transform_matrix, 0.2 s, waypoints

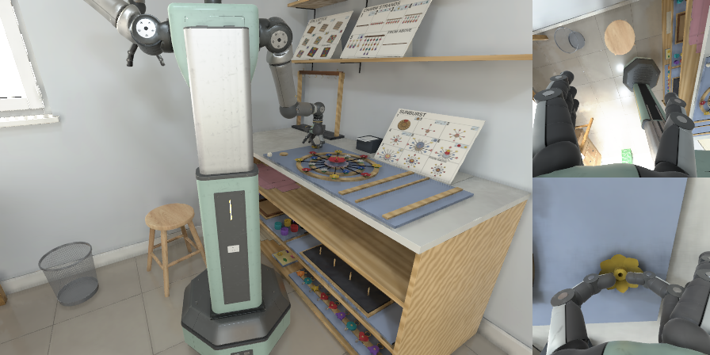R 458 -575 820, 0 0 -100, 95 31 0, 13, tips 0 -17 129, 23 102 129, 0 14 131, -23 100 131. L 411 330 1315, 0 0 -100, 0 -100 0, 126, tips 0 76 145, 23 -74 147, 0 -74 147, -23 -74 147. Base. Camera -1118 34 1308, 91 -17 -38, -19 -98 -2
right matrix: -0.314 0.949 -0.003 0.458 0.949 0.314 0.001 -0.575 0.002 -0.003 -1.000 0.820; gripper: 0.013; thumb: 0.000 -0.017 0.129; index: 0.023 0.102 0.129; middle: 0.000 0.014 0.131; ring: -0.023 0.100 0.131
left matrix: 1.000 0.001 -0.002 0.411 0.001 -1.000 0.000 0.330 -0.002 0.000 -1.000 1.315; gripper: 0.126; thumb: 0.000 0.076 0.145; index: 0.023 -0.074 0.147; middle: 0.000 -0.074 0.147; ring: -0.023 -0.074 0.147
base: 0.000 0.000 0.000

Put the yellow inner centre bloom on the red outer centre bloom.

right matrix: -0.315 0.949 -0.004 0.458 0.949 0.315 0.003 -0.574 0.004 -0.003 -1.000 0.817; gripper: 0.000; thumb: 0.000 -0.016 0.128; index: 0.023 0.098 0.133; middle: 0.000 0.010 0.129; ring: -0.023 0.099 0.132
left matrix: 1.000 0.001 -0.002 0.411 0.001 -1.000 -0.001 0.330 -0.002 0.001 -1.000 1.315
